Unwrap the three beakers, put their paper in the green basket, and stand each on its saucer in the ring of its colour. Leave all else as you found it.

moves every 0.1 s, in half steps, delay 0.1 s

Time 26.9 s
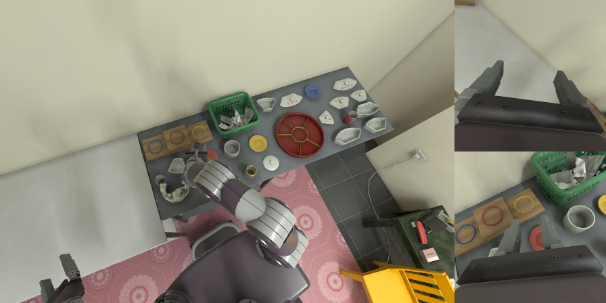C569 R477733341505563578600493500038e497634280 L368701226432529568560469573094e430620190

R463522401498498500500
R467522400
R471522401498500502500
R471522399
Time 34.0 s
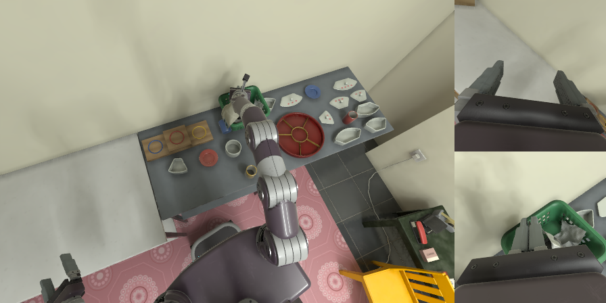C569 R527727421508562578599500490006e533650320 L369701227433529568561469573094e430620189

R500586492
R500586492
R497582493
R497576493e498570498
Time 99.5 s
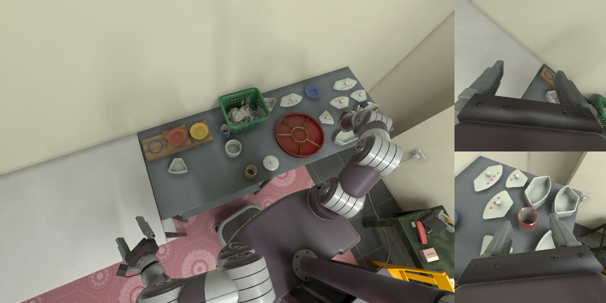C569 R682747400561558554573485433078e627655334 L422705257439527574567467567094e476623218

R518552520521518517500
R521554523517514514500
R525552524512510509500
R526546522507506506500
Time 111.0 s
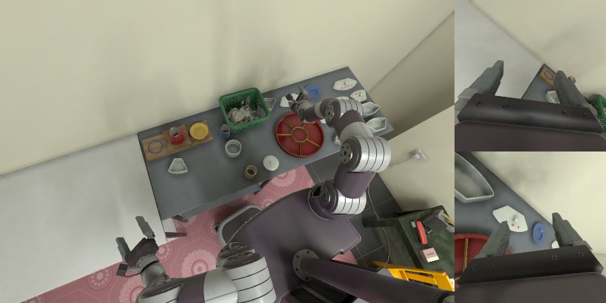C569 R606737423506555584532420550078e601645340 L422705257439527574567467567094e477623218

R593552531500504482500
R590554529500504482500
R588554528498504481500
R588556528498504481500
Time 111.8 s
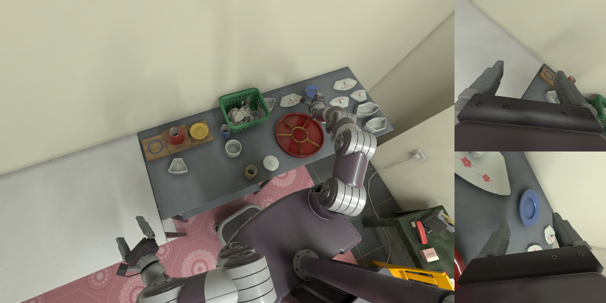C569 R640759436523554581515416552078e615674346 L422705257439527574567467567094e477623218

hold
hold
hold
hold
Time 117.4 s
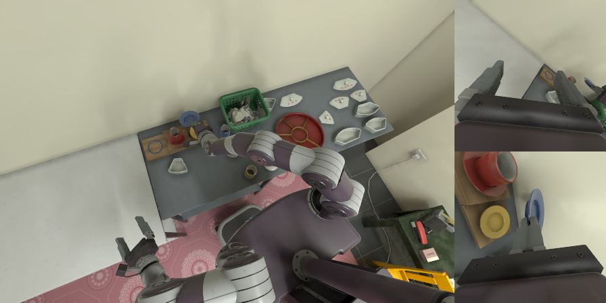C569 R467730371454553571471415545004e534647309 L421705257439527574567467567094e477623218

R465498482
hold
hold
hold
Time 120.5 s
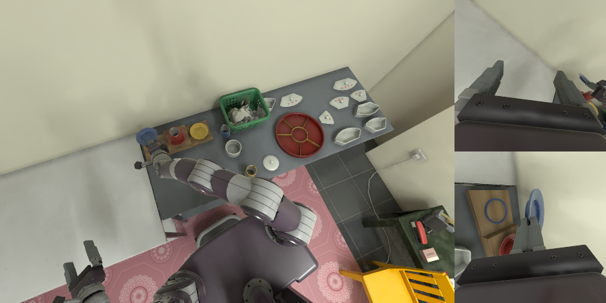C569 R423730350452553570470415544004e494648289 L382705237439527574567467567094e438623199

hold
R502524500
R502552502
R501562504
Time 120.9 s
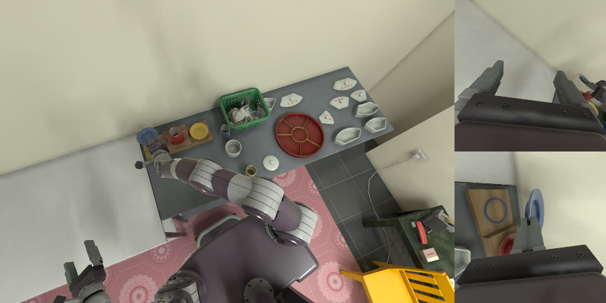C569 R424734350452553570470415544004e493654290 L382705237439527574567467567094e438623199

R503562505
R503566503
R504566501
R503564503
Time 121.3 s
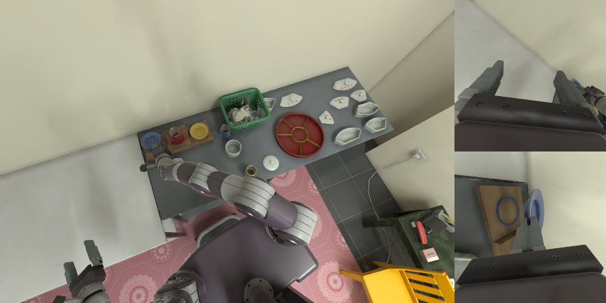C569 R423749352452553570470415544004e492667291 L382705238439527574567467567094e438623199

R502560502
R502546500
R504528499
R504512499
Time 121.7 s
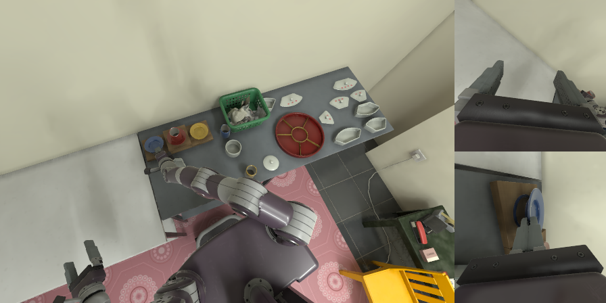C569 R423761352452553570470415544004e493679291 L382705238439527574567467567094e438623199

hold
R502498498
hold
hold
hold
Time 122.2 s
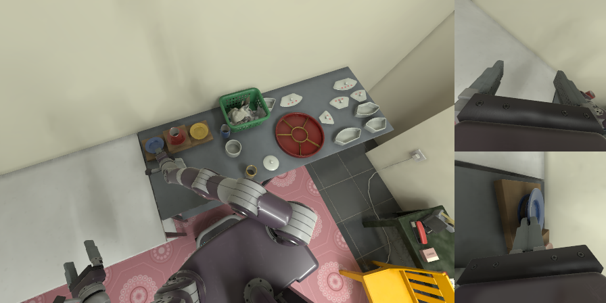C569 R424762352452553570470415544004e493679291 L382705237439527574567467567094e438623199

R502500498500500500524
hold
hold
R502496500
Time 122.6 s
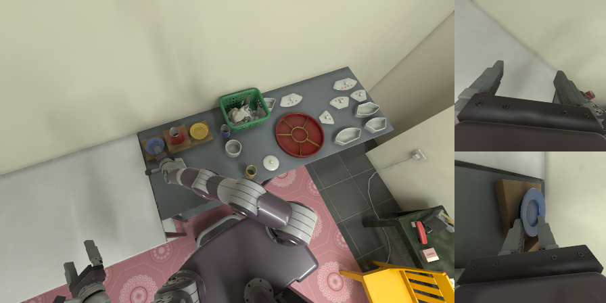C569 R424762352452553570470415544028e493680291 L382705237439527574567467567094e438623199

R508490492
R517480477
R534466469498504502500
R552450469494512507500
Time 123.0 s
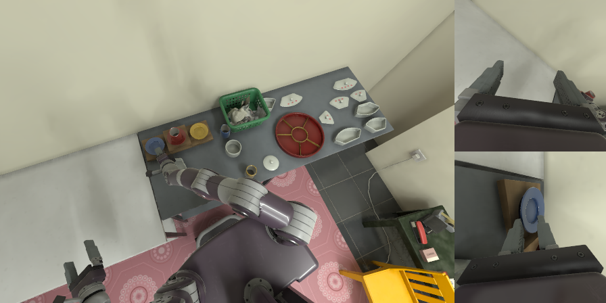C569 R427758348452553570471415545028e493672289 L382705238439527574567467567094e438623199

R562446479492522510500
R561454491489528512500
R555464500491532514500
R550474507491536514500
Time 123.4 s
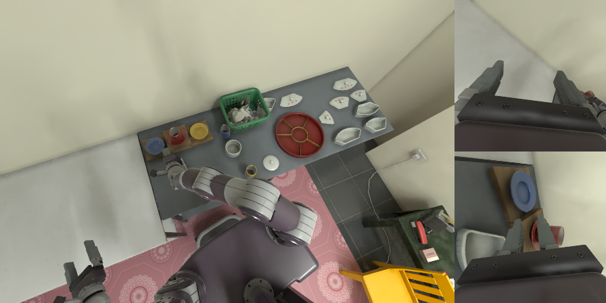C569 R441748345462554575491417555028e496658287 L382705237439527574567467567094e438623199

R545482508491536512500
R543486510493536515500
R541486509495534515500
R541488509495534513500
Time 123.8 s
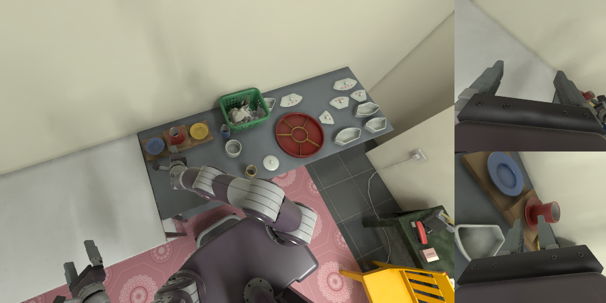C569 R448745347474555580512420559028e496654286 L382705237439527574567467567094e438623199

R541490511495536515500
R538492513495536515500
R538490513496536516500
R538492513496534516500
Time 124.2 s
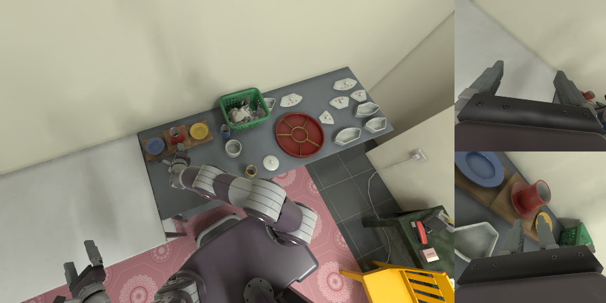C569 R456743350490556582537425555028e496652286 L382705237439527574567467567094e438623199

R538492515499534514500
R540494515499534514500
R539494517498534516500
R537494517500534516500
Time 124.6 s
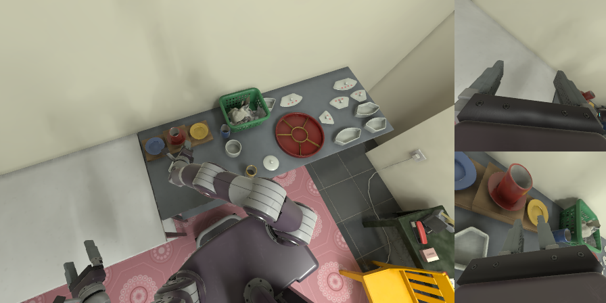C569 R464742353504557582558432544028e497652288 L382705237439527574567467567094e438623199

R535494516500534516500
R537494519501534515500
R539496519501534515500
R537496519503534515500
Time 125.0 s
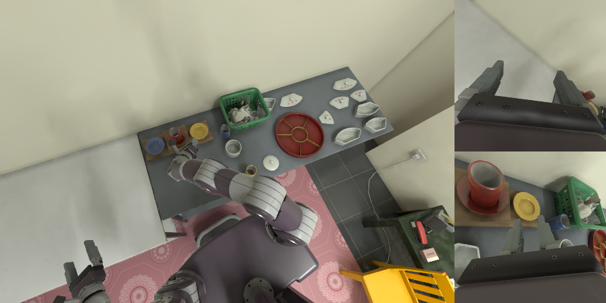C569 R472741357518558580575440526028e497652291 L382705237439527574567467567094e438623199

R537494519505534515500
R537496519505532515500
R534496520505532515500
R536496522505534515500
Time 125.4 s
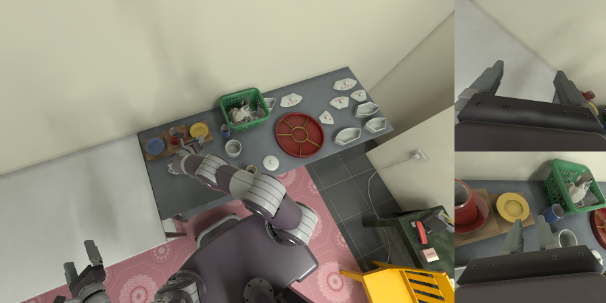C569 R479741362531558575586449504028e498654295 L382705237439527574567467567094e438623199

R536498521505534515500
R536496521505534513500
R534496520507532514500
R536496521507532514500
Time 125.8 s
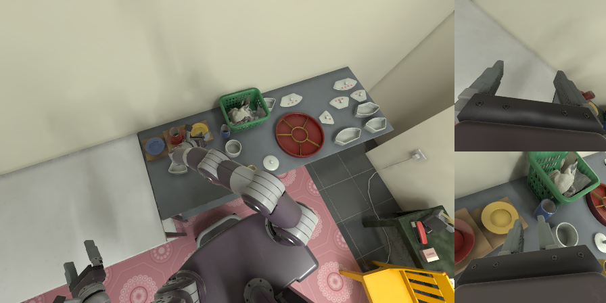C569 R486740367543559568589459479028e500656300 L382705237439527574567467567094e438623199

R535498518507532514500
R536498521509534514500
R534496520510534512500
R537496519510534512500
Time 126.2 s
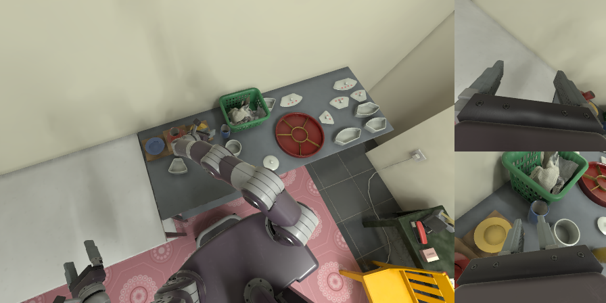C569 R494740371553560559584470454028e502658304 L382705237439527574567467567094e438623199

R533498518510530510500
R527498516508526508500
R520498511505518505500
hold
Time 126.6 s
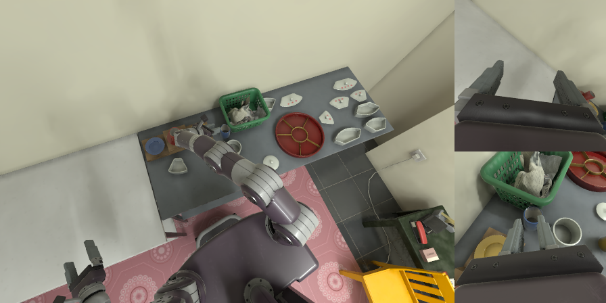C569 R499740375560561551575479437028e503661308 L382705238439527574567467567094e438623199

hold
hold
R502498498
R504500499502502502540
R510516502507508506540
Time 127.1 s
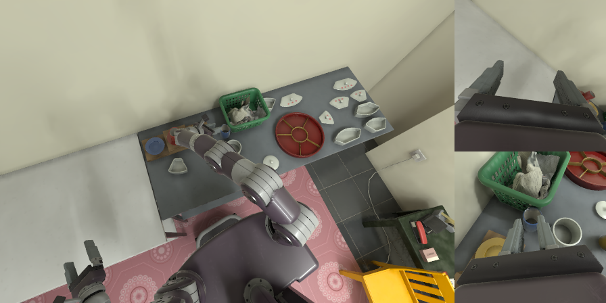C569 R499740375560561551574480436039e504661308 L382705237439527574567467567094e438623199

R517532506512516509530
R523546509515522514500
R526552512517524514500
R529556515516520512500
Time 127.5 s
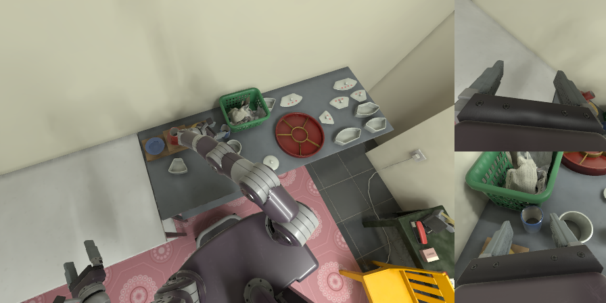C569 R504750377563561548564493424069e505672310 L382705237439527574567467567094e438623199

R531552517510514508500
R531546517507508506500
R529542517
R527538518
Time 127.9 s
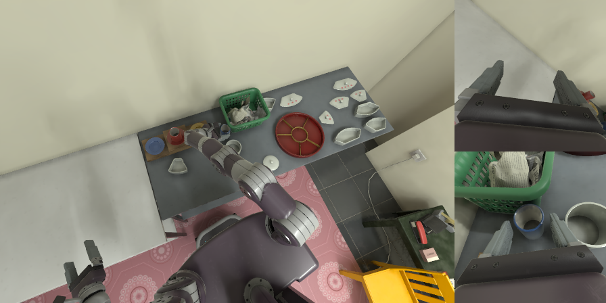C569 R510760381564561547559500419069e509683313 L382705237439527574567467567094e438623199

R523532517
R516518510
hold
hold
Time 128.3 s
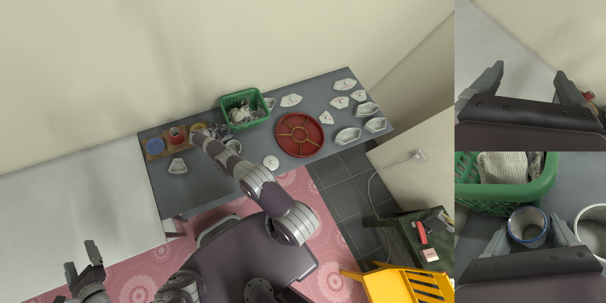C569 R513765383564561547559500419069e511688314 L382705238439527574567467567094e438623199

hold
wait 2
R502498498500500500460
R502498498500500500460
R502498498500500500460
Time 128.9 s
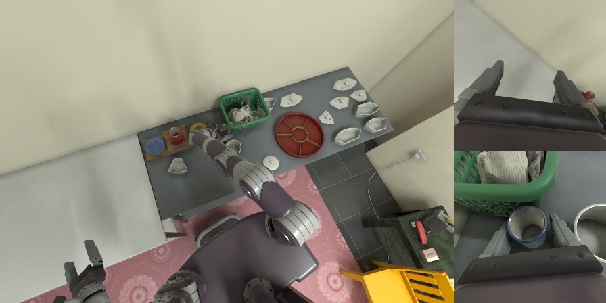C569 R513765383564561547559500419056e511688314 L382705238439527574567467567094e438623199

R502500498500500502490
R495494497500500502490
R479486491500500500490
R470470487
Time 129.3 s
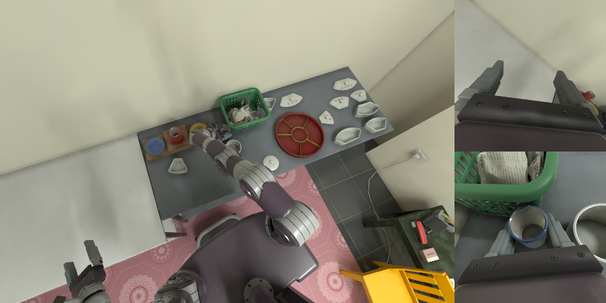C569 R512764383564561547559500419056e510687313 L382705238439527574567467567094e438623199

R471454483
R473438484500498500500
R479424483500494500500
R478430481500484500500
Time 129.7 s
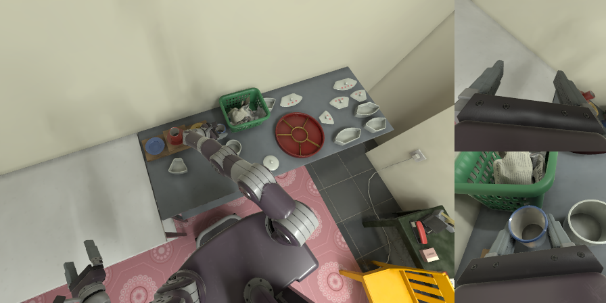C569 R505754379563561549561501421056e506674311 L382705238439527574567467567094e438623199

R470454477500472500500
R465474474500466500500
R463486473500464500500
R463490475500462500500
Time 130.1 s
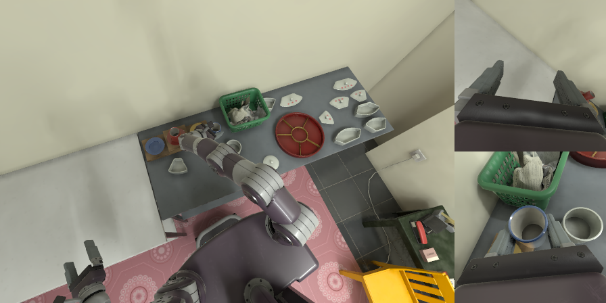C569 R497745374550561562577501436056e505661304 L382705237439527574567467567094e438623199

R463492475498462500500
R461490473500462500500
R459490472500464500500
R457490472500464500500
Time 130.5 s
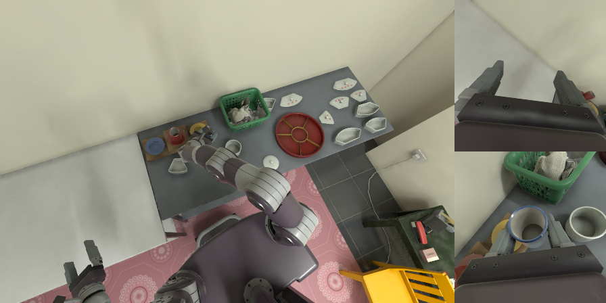C569 R488743369530561574592501461056e505654298 L382705238439527574567467567094e438623199

R455488473500462500500
R453486473500462500500
R450486474500462500500
R447484474500462500500
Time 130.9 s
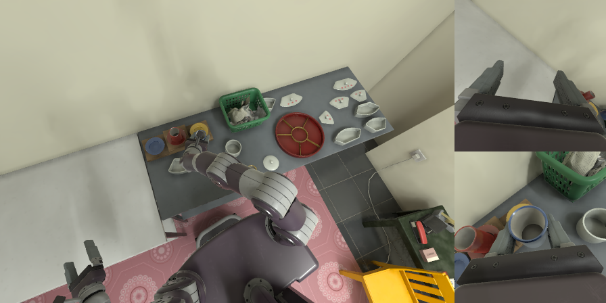C569 R477741363509560579599500489056e507650293 L382705237439527574567467567094e438623199

R440482474500462500500
R436486473500462500500
R433494470500462500500
R427502467500462502500
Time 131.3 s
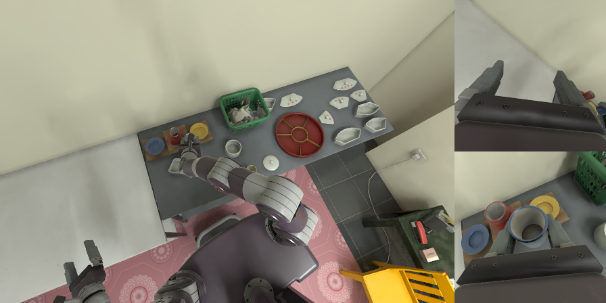C569 R463739357486561578598500518056e507648289 L382705237439527574567467567094e438623199

R424514464500462502500
R419524461502462502500
R413534458502462502500
R417538459500464500500
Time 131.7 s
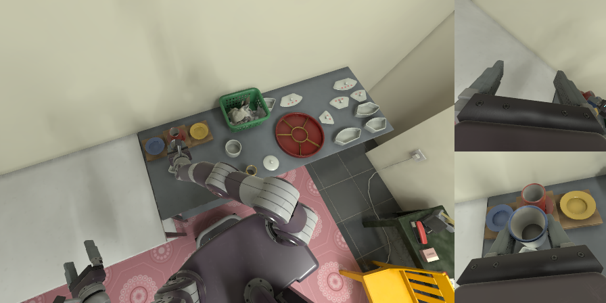C569 R445743348464560571589500545056e504656286 L382705237439527574567467567094e438623199

R430534464500468500500
R452522475500478502500
hold
R498498498
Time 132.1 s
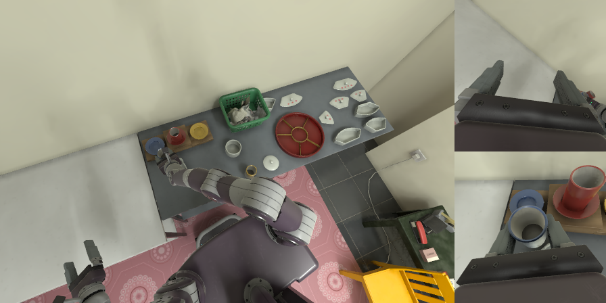C569 R432750342452561563579500561056e502662285 L382705238439527574567467567094e438623199

hold
hold
R485500523
R467500546
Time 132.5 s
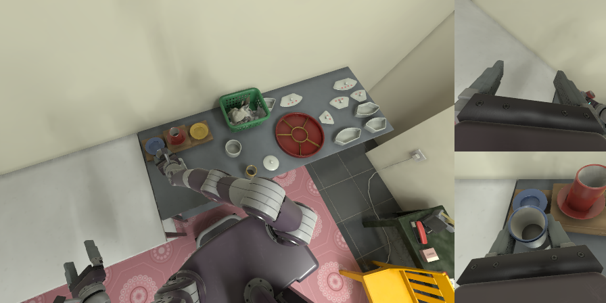C569 R431750342451561563579500561056e501664287 L382705237439527574567467567094e438623199

R456500558500498500500
R453500561
R456504560
R461510553
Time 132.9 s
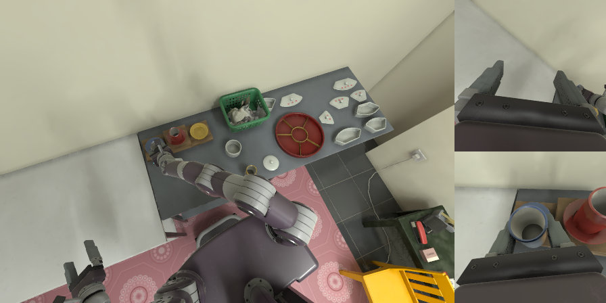C569 R421751355451561562579500562056e494671294 L382705238439527574567467567094e438623199

R476518534
R489524514
R499526504
R502524500
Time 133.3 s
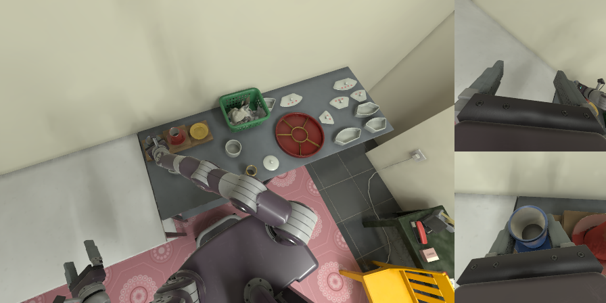C569 R416756361451561562578500562056e492680297 L382705237439527574567467567094e438623199

R504514499
hold
hold
hold
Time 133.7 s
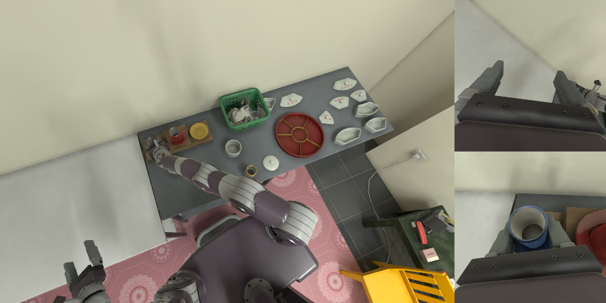C569 R416759361451560562578500562056e493682297 L382705237439527574567467567094e438623199

R502500498500500500522
hold
R502498500
hold
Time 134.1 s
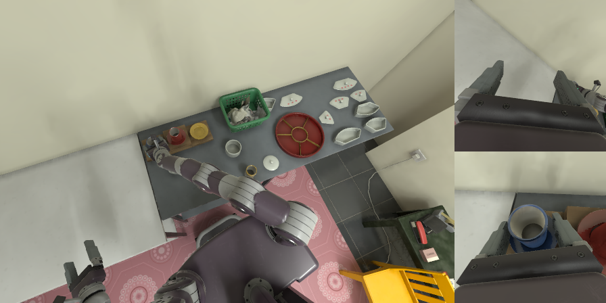C569 R416759361451561562578500562078e493682297 L382705238439527574567467567094e438623199

R505494497
R516474483
R528454467
R534440457
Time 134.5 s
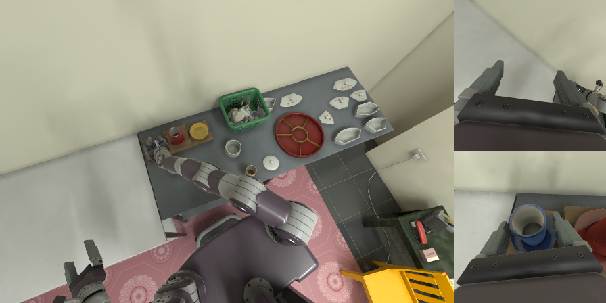C569 R419754358450560563578500562078e494675295 L382705238439527574567467567094e438623199

R538432457
R544424477498504498500
R551424499499506496500
R571444522499506494500
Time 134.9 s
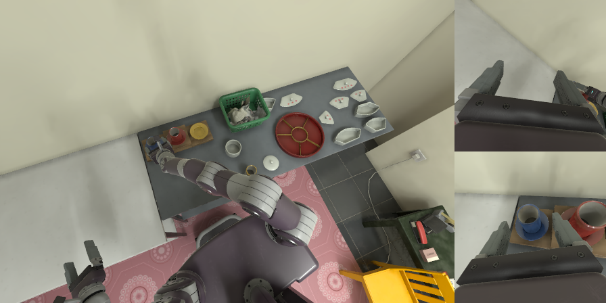C569 R427739353452561563579499561078e500656291 L382705237439527574567467567094e438623199

R590466537500508490500
R601480543498510489500
R607486545498510489500
R607490545498510489500
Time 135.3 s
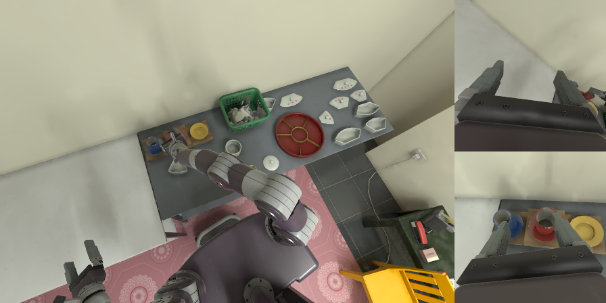C569 R448733361460564565582494556078e510646294 L382705238439527574567467567094e438623199

R605490544500510490500
R605490544500510490500
R607492543498510489500
R607492543496510491500
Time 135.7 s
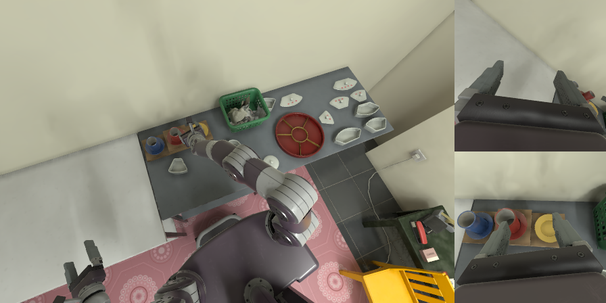C569 R470731371469567567585489551078e520641298 L382705237439527574567467567094e437623199

R605494542498510491500
R605494544498510491500
R607496543495512493500
R607500543495514497500
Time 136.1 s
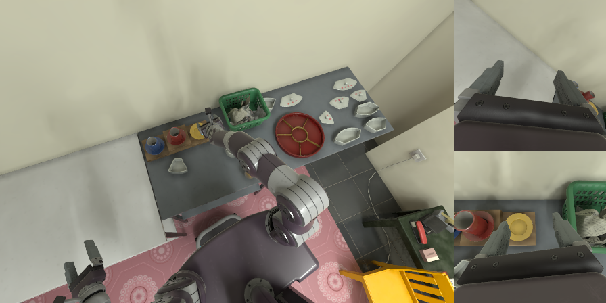C569 R495730382478571567589485544078e530638302 L382705238439527574567467567094e437623199

R604504540494516499500
R591506535496518501500
R571506528497518503500
R542506516
